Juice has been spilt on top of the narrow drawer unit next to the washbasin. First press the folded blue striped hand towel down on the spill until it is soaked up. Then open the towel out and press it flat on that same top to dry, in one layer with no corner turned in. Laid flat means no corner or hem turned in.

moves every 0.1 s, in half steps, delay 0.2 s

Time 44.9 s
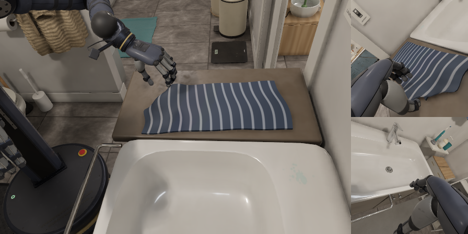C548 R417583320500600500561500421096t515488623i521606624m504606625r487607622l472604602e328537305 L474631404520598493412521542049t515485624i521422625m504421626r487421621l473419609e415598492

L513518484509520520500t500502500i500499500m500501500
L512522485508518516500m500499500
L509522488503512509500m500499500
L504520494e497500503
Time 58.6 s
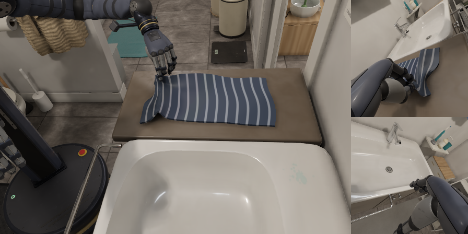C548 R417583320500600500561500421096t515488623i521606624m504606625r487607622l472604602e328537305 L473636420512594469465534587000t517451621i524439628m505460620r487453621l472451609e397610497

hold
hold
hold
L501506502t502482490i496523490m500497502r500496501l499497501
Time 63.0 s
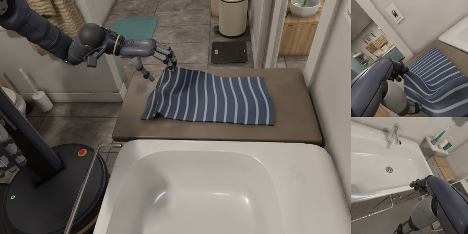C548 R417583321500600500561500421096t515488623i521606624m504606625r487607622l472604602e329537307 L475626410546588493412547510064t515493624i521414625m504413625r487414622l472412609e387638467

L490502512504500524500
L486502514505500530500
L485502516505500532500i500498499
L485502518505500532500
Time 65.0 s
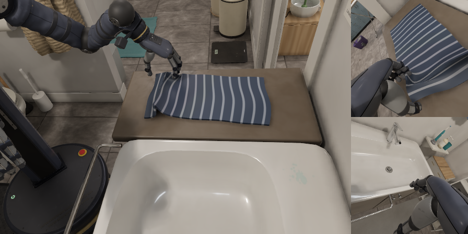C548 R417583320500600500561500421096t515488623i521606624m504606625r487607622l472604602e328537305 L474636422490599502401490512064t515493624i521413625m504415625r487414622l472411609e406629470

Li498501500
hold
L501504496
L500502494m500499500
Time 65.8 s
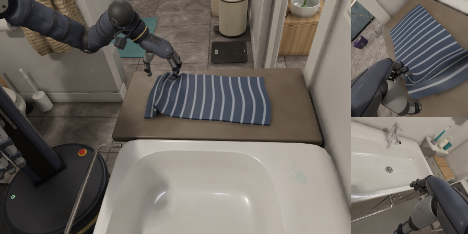C548 R417583320500600500561500421096t515488623i521606624m504606625r487607622l472604602e328537305 L473636422490599502401490512064t515493624i521413626m503414625r487414622l472411609e406629469

Li499502499m501499499
hold
Lm502498500
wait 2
Lm501498501
Li499502501m501497501
Li500495501
Li500493500m501498500
Li501485498
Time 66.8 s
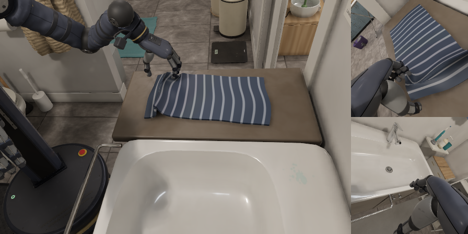C548 R417583320500600500561500421096t515488623i521606624m504606625r487607622l472604602e328537305 L473636422490599502401490512064t515493624i521413625m504414625r487414622l472411609e406629469

Li500485497
Li500485496
Li500489497
hold
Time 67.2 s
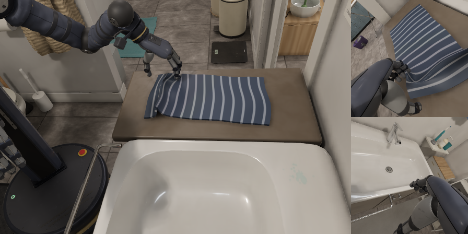C548 R417583320500600500561500421096t515488623i521606624m504606625r487607622l472604602e328537305 L473636422490599502401490512072t515493624i522400624m505411625r487414622l472411609e406629469

Li500495499
Li500495498
Li500495498
Li501495498
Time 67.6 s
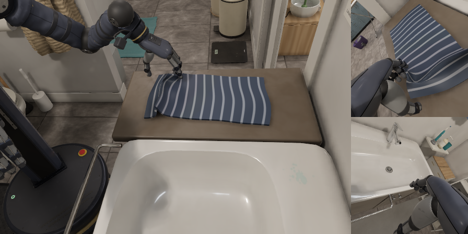C548 R417583320500600500561500421096t515488623i521606624m504606625r487607622l472604602e328537305 L473636422490599502401490512077t515493624i522388621m505412625r487414622l472411609e406629469

hold
Li500497499
L502500499i500498499
L502488499499500496500
L503470501498500490500
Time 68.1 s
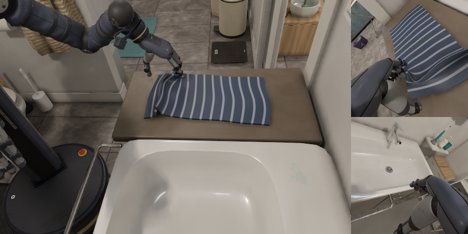C548 R417583320500600500561500421096t515488623i521606624m504606625r487607622l472604602e328537305 L473636422490599502401490512081t515493624i523382618m505412625r487414622l472411609e406629469

L507452502498500484500
L518444498497500480500
L544454480496500476500
L570470464497500475500
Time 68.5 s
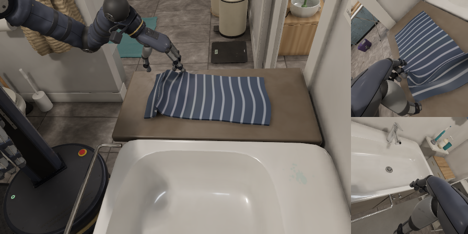C548 R417583320500600500561500421096t515488623i521606624m504606625r487607622l472604602e328537305 L474630422497600501401497512082t515493624i523380618m505412625r487414622l472411609e407628470

L587490451497500475500
L591502446497500474500
L593508445496500472500
L593510445496500472500
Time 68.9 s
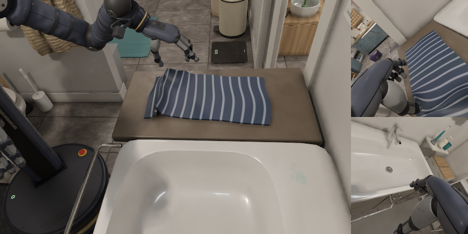C548 R417583320500600500561500421096t515488623i521606624m504606625r487607622l472604602e328537305 L487622416514599498402514512081t515493624i523380618m505412625r487414622l472411609e413625466

L593516447496500476500
L592524449497500480500
L591530452498500482500e522492462
L586530456496500484500
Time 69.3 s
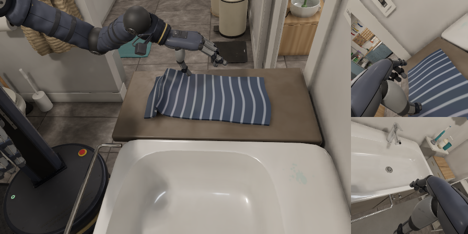C548 R417583320500600500561500421096t515488623i521606624m504606625r487607622l472604602e328537306 L508623405533594496406533512081t515493624i523380618m505412625r487414622l472411609e419624458

L574526462498500488500
L561524469498500490500
L545520477499500492500
L531518485498500494500
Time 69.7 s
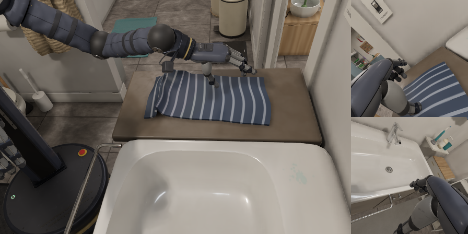C548 R417583320500600500561500421096t515488623i521606624m504606625r487607622l472604602e328537305 L526628395542590495410543511081t515493624i523380618m505412625r487414622l472411609e425622447

L519512493
hold
hold
hold
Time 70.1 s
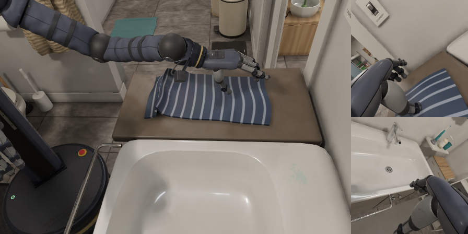C548 R416583319500600500561500421096t515488623i521606624m504606625r487607622l472604602e328537306 L532630392546589495412546511081t515493624i523380618m505412625r487414622l472411609e427621442

hold
hold
L507508506
L507508508
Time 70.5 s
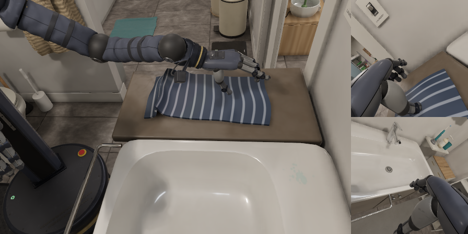C548 R416583319500600500561500421096t515488623i521606624m504606625r487607622l472604602e329536307 L532630391546588494412547511081t515493624i523380618m505412625r487414622l472411609e427621443

L507508508
hold
L503504497
hold
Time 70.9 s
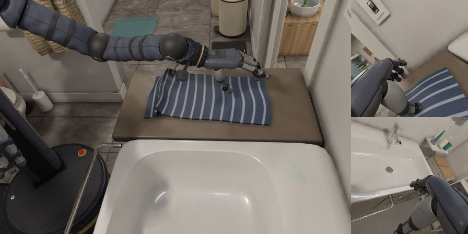C548 R417583320500600500561500421096t515488623i521606624m504606625r487607622l472604602e330536307 L533630393546588494412547510081t515493624i523380618m505412625r487414622l472411609e427621444

hold
Lt501500500l501501501
Lt517493501i501496497m500496501r500499500
Lt544469494i502491494m500483501r500489500l499497499
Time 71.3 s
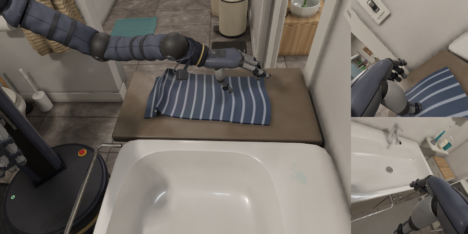C548 R417583321500600500561500421096t515488623i521606624m504606625r487607622l472604602e329536306 L533630394546588494412547510081t515493624i523380618m505412625r487414622l472411609e427621443

Lt554444477i503482486m500462495r498472496l495487494
Lt537427460i503481483m499446481r496453484l491476487
Lt501430455m499454477r496457479l489469478
Lt486455468m499478487r497474484l492478483
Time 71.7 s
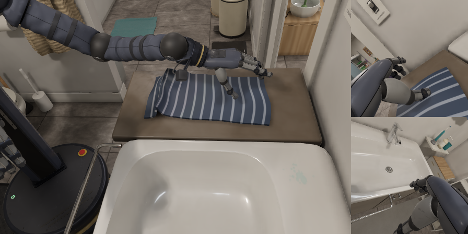C548 R417583320500600500561500421096t515488623i521606624m504606625r487607622l472604602e328537306 L533630393546588494412547511070t557467620i525371611m505394626r487402622l472410609e427621443

Lt484479487i501497496m500490491r499490491l495487488
Lt491494497r499494494l498495495
L505508502t495498500i500499499l499497497
L505518502m500499498r500497497
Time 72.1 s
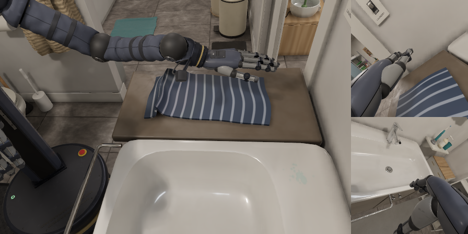C548 R416583319500600500561500421096t515488623i521606624m504606625r487607622l472604602e328537306 L533630393546588494412547511030t561399575i527357598m504350606r483359602l461381590e427621443

L504532505l500500499
L503546503t501500500l500499498
L505558502t501500500
L505570502t500500499
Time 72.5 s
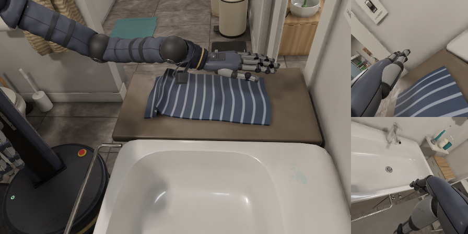C548 R416583319500600500561500421096t515488623i521606624m504606625r487607622l472604602e329536307 L533632392546588495412547511030t556396575i527356597m504347602r482355598l461379587e426622443

L504578501t499499500
L504578499
L503572497
L503558497
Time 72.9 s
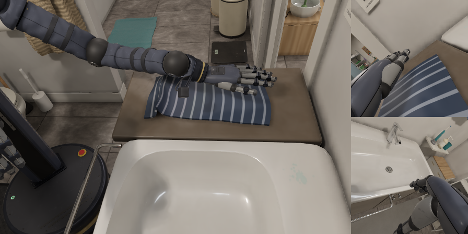C548 R417583320500600500561500421096t515488623i521606624m504606625r487607622l472604602e330536307 L533646393546589494412547511029t556396574i527356597m504347602r482355598l460378586e423625442

L501546496
L501534496
L503526497
hold
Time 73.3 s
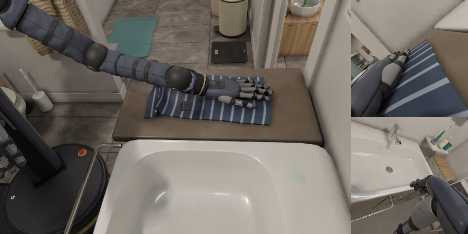C548 R417583320500600500561500421096t515488623i521606624m504606625r487607622l472604602e329536307 L533658393546588494412547511029t556396574i527356597m504347602r482355598l460378586e421627439

hold
hold
L502518499
L504518499
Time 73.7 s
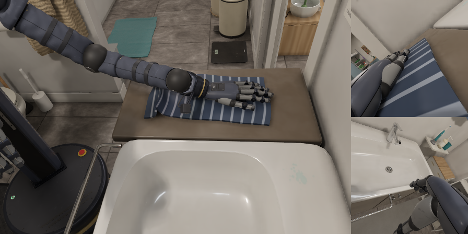C548 R416583320501600500561500421096t515488623i521606624m504606625r487607622l472604602e329536307 L533659393547588494412547510029t555396574i526356597m504347602r482355597l460378585e421627438

L510518498
L518518498
L526516497
L534516494t501500500
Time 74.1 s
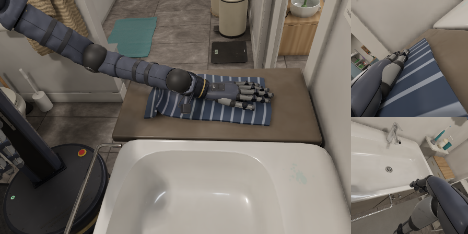C548 R416583320501600500561500421096t515488623i521606624m504606625r487607622l472604602e329536307 L533659392547588493412547510029t555396574i526356597m504347602r482355597l460378585e421627438

L538518494503500501500
L541518496
L539518496t501501500
L537518495
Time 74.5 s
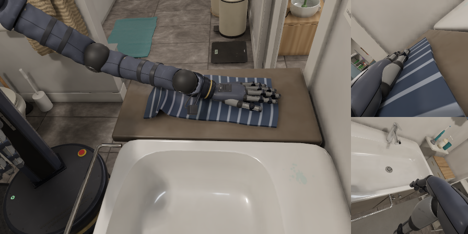C548 R416583320501600500561500421096t515488623i521606624m504606625r487607622l472604602e330536307 L538659391547588493413547511029t556396574i526356597m504347602r482355597l460378585e425623434

L533518497t500500501
L527518499503500501500
L517518500
Lt498500501
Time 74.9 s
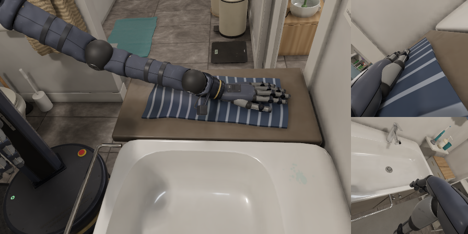C548 R416583320501600500561500421096t515488623i521606624m504606625r487607622l472604602e330536308 L545659390547588493413547511030t557397574i526356597m504347602r482355597l460378585e430617428

hold
hold
hold
hold
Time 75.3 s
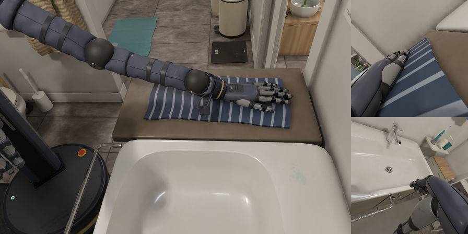C548 R416583320501600500561500421096t515488623i521606624m504606625r487607622l472604602e330536308 L546659389547588493413547511030t555396575i526356597m504347602r482355597l460378585e432616426

hold
hold
hold
L506500500
L504486501t500499500
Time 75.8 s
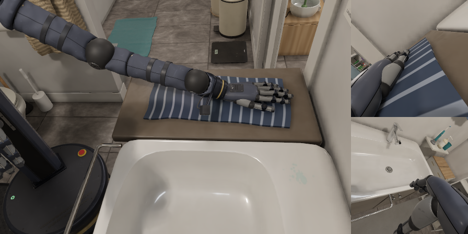C548 R416583320501600500561500421096t515488623i521606624m504606625r487607622l472604602e330536307 L546659390547588493413547511030t555396575i526356597m504347602r482355597l460378585e432616426

L493466505
L472452506
L440464509t501500500
L414484514t501500500
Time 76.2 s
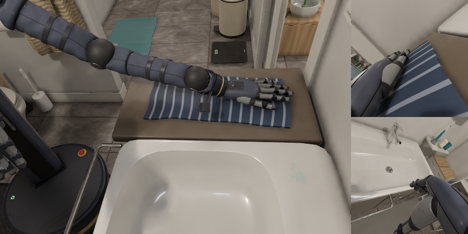C548 R417583320500600500561500421096t515488623i521606624m504606625r487607622l472604602e330536307 L545655390546588494412547511029t556396575i526356597m504347602r482355597l460378585e430617430

L402502517
L402510517t498499500
L404520516t501500500
L409530514503498501500t501500500
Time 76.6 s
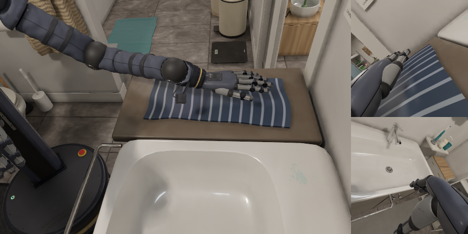C548 R417583320500600500561500421096t515488623i521606624m504606625r487607622l472604602e329536307 L528649393547588494413547511030t556396574i526356597m504347602r482355597l460378585e419628443

L438548510
L468560505501500502500t499500500e460518513
L489554500t497499500
L499540498t496499500
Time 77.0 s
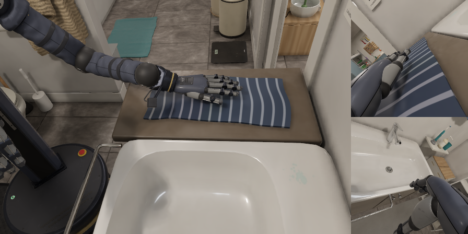C548 R416583320500600500561500421096t515488623i521606624m504606625r487607622l472604602e329536307 L510654396547588495413547511030t557397574i526356597m504347602r482355597l460378585e404637451

L500528500t496499500
Lt502501500
Lt505502500
Lt506502500
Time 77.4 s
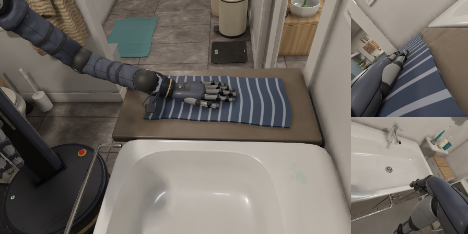C548 R416583320501600500561500421096t515488623i521606624m504606625r487607622l472604602e329536307 L508659396547588494413548510028t552395574i526356597m504347602r482355597l460378585e402637451

R509504501 Lt506502500l499500500
L502516499t506502500
L501500502
L491476505
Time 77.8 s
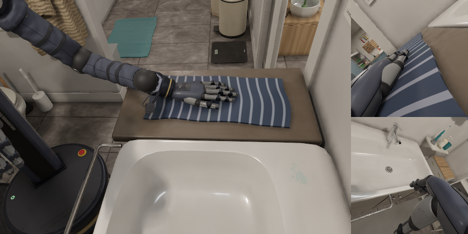C548 R416583320501600500561500421096t515488623i521606624m504606625r487607622l472604602e329536307 L508659396547588493412547510029t554395574i526356597m504346601r482355597l460377585e402637452

L476454511t501501501
L447456524t498500500
L419476536t497499500
L406496541e422508556
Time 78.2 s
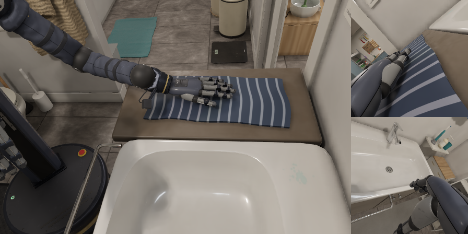C548 R417583320500600500561500421096t515488623i521606624m504606625r487607622l472604602e329536307 L505654397546589495412547511030t558397574i526356597m504346601r482355597l460377585e401637454

L407504542
L408514540
L410522539
L432540529
